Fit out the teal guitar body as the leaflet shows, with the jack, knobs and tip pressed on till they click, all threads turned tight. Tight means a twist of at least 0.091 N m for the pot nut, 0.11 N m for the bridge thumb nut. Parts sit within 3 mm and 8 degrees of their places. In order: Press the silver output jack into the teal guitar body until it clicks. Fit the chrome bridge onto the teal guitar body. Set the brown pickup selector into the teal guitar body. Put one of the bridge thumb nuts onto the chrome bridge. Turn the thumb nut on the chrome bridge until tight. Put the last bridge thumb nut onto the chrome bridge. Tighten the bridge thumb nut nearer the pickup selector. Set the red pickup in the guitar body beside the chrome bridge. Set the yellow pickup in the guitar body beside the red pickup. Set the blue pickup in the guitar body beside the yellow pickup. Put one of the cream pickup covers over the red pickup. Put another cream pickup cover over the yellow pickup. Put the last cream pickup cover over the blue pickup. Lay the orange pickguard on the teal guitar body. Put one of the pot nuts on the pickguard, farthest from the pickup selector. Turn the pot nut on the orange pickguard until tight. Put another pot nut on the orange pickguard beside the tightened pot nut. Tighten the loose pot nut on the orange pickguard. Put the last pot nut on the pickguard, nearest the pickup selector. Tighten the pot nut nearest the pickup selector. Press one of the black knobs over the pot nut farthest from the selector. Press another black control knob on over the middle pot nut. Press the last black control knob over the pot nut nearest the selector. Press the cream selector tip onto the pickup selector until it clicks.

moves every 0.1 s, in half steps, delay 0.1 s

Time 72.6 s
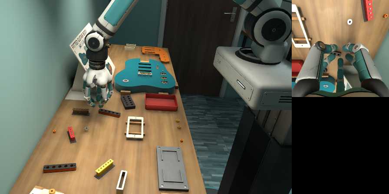C529 R460626458499600501436499577030t500475646i520493646m513517645r488518646l480493646e527485453

R471532443499478498500t500505499i495502498m497496498r503495498l505502498
R486532471498486501500t500516492i480507488m488483488r512483488l520507488
R496520493498494501500t500501499i501500500m501500500r500500501l499500500
Rt500495503i510497505m506508505r494508505l490497505
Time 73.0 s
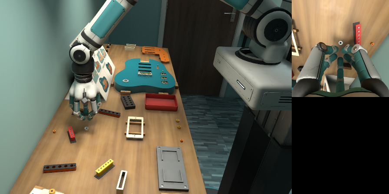C529 R453632444500600501423500564014t500482644i512496642m508511642r492511642l488496642e522494445

R501498502
Rt500497502i506498503r496505502l494498503
hold
hold
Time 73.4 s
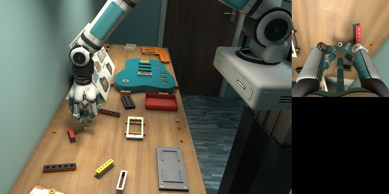C529 R453633444500600500423500564029t500477646i521493647m513518647r487518647l479493647e521495445

R502498504
R503498505
hold
hold
hold
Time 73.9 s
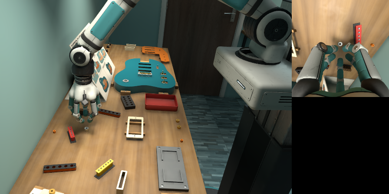C529 R453633445500600500423500564031t500477647i521493647m514519647r486518647l479493647e521494446

R503510494
R506524485
R507536483
R507540487
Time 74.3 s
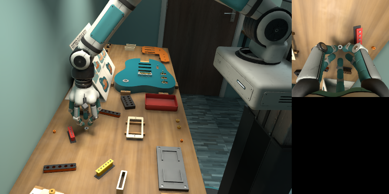C529 R454638442500600500423500564031t500477647i521493647m514519647r486518647l479493647e520497444

R505532493
R504522498
R503510501
hold
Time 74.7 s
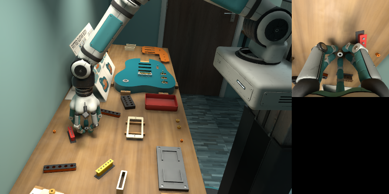C529 R454643441500600500423500564031t500477647i521493647m514519647r486518647l479493647e518501444

hold
Rt500502500i498501500m499498500r501499500l502501500
Rt500505500i495502500m497496500r503496500l505502500
Rt500505500i495502500m497495500
Rt500505500i494502500m496495500r503496500l505502500
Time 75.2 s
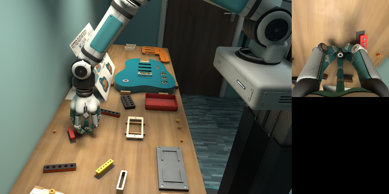C529 R454644441500600500423500564025t500480647i519494647m512516647r488516647l481494647e518501444

Rt500505500i494502500m496495500r503496500l505502500
Rt500505500i494502500m496495500r503496500l505502500
Rt500505500i494502500m496495500r503496500l506502500
Ri498500499m499499499r504496500l501500499
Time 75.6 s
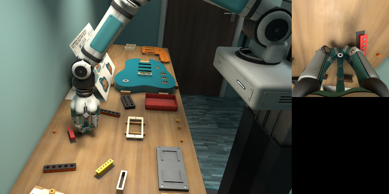C529 R454643441500600500423500564014t500486647i513496648m508512648r491512647l486496648e518501444

Rt500502498i495501497m497496497r502497498l505501497
Rt500505496i490503494m494492494r505494495l510503494
Rt500509495i486504492m491488492r507490492l514504492
R501498502t500509495i485505491m491488492r508490492l514505492
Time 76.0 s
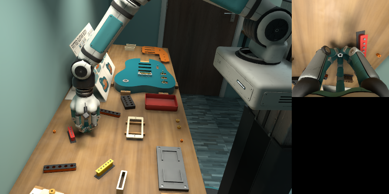C529 R454644441500600500423500564011t500487646i512496647m508510647r492511646l487496647e518501444

R501496502
R501490502r507491493
R503480501i486503492
R504458503500498500500l514504492
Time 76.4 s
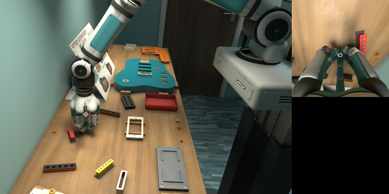C529 R454642441500600500423500564010t500487646i512497647m508510647r492510646l487496647e519500444

R506436511500492500500
R514420538500476500500
R526420568500462500500
R537442596500448500500
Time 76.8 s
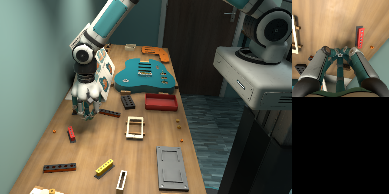C529 R456629446500600500416499554010t500487646i512497647m508510647r492510646l487496647e523492445

R544468613499438498500
R548488622499430498500
R547496623500424500500
R546498618502422499500
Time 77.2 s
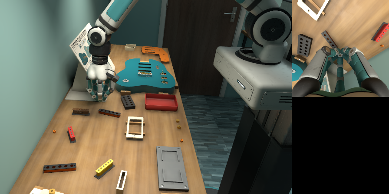C529 R465623470500600499401500510010t500487646i512497647m508510647r492510646l487496647e530483457

R545498615502420499500
R544500613502418499500
R544500610503418501500i485502492m491490493r507491494
R543498608503420501500
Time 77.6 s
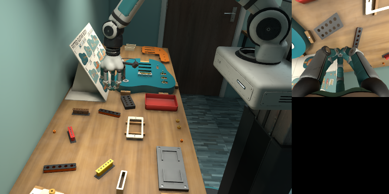C529 R475623497500600500415500447010t500487646i512496647m508510647r492510646l487496647e535481473

R542498607502420499500
R542498607502420499500
R543498608500420500500
R546498614500420500500
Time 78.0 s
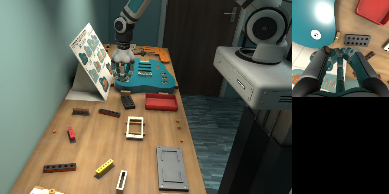C529 R482623518500600500452500412011t500487646i512496647m508510647r492511646l487496647e539482482

R546498618503420501500
R547498620503422501500
R547500620502428499500
R545502615502438499500
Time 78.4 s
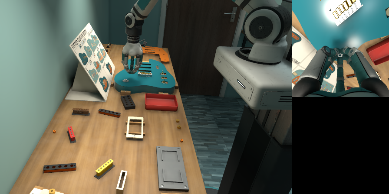C529 R493623546500600499514499401011t500487646i512496647m508510647r492511646l487496647e545488498

R542504607502448499500
R534510584503462501500
R524516556501476502500
R513512527501488502500
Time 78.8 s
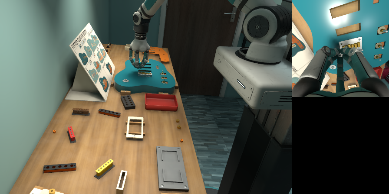C529 R499625564500600500541500409011t500487646i512496647m508510647r492511646l487496647e549493505

hold
R504498498502498499500
R503498496
hold
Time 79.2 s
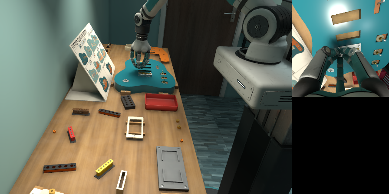C529 R501627566500600500544500410011t500487646i512496647m508510647r492511646l487496647e549496508

R502504499
R504510498
R504514495500498500500
R503512496
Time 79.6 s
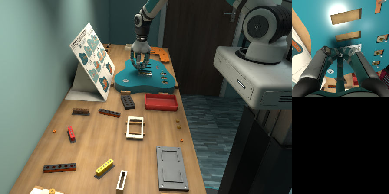C529 R501629566500600500545500411011t500487646i512496647m508510647r492511646l487496647e549497508

R504508498
R502506499
R502506499
R501506497
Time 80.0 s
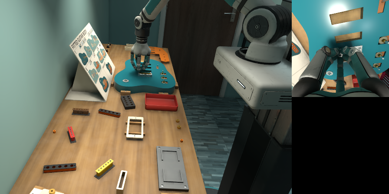C529 R501631566500600500545500411011t500487646i512496647m508510647r492511646l487496647e548498509

hold
hold
hold
hold
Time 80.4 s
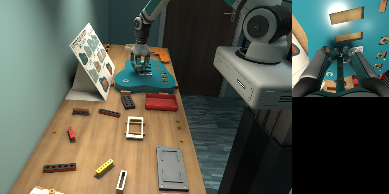C529 R501631566500600500545500411010t500487646i512496647m508510647r492510646l487496647e548499509

hold
R504498495
hold
hold
R503498496500506500500
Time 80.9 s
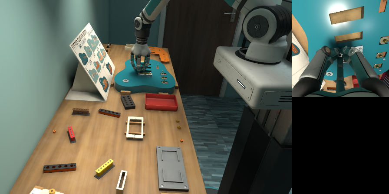C529 R501631566500600500545500411010t500487646i512496647m508510647r492510646l487496647e548498509

R503500496500542500500t500508496i486501493m491493494r506494496l513504493
R503500496500582500500t500507497i488501494m492494495r505495497l511503494
R503500496500604500500t500506497i489501494m492496495r504495497
R503500496500608500500i490502494m490498496r503495497
